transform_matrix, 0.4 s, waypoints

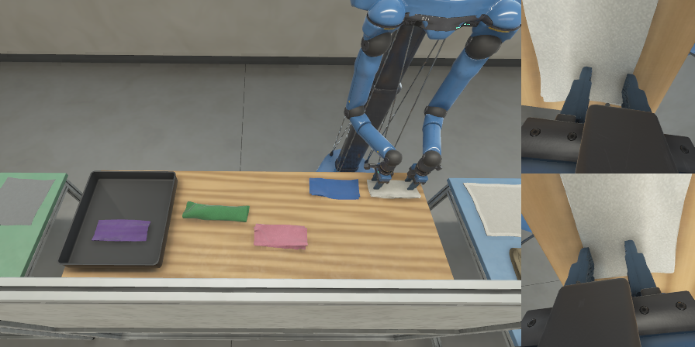R 396 -73 15, 0 0 -100, 100 2 0, 40. L 395 102 15, 0 0 -100, -100 -2 0, 40. Base. Camera 1162 -660 1278, -54 -1 -84, -3 100 1
right matrix: -0.016 1.000 0.005 0.396 1.000 0.016 -0.001 -0.073 -0.001 0.005 -1.000 0.015; gripper: 0.040
left matrix: 0.015 -1.000 0.004 0.395 -1.000 -0.015 0.003 0.102 -0.003 -0.004 -1.000 0.015; gripper: 0.040
base: 0.000 0.000 0.000

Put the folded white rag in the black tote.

right matrix: -0.019 1.000 0.012 0.393 1.000 0.019 -0.004 -0.073 -0.004 0.012 -1.000 0.012; gripper: 0.032
left matrix: 0.020 -1.000 0.013 0.392 -1.000 -0.020 0.003 0.102 -0.003 -0.013 -1.000 0.013; gripper: 0.032
